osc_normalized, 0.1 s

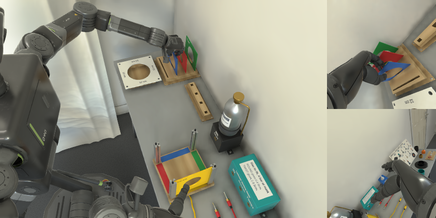R 499 -283 471, 67 57 -48, 66 -75 1, 96, tips 15 -12 123, 21 106 124, 4 106 125, -13 107 122, -28 104 102. L 495 581 140, -9 40 -91, -96 -27 -3, 14, tips 15 -31 124, 24 -61 125, 6 -61 125, -10 -40 66, -22 -39 60. Base. Camera 399 -489 1130, 2 59 -80, 100 -4 0

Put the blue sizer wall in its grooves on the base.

[0.000, 0.000, 0.000, 0.000, 0.000, 0.000, -1.00, 0.000, 0.000, 0.000, 0.000, 0.000, 0.000, 0.000, 0.000, 0.000, 0.000, 0.000, 0.000, 0.000, 0.000, 0.000, -0.003, 0.001, 0.000, 0.000, 0.000, 0.000, 0.86, 0.000, -0.006, 0.000, 0.000, 0.010, 0.001, 0.000, 0.010, 0.000, 0.000, 0.000, 0.000, 0.000, 0.000, 0.000, 0.000, 0.000, 0.000]
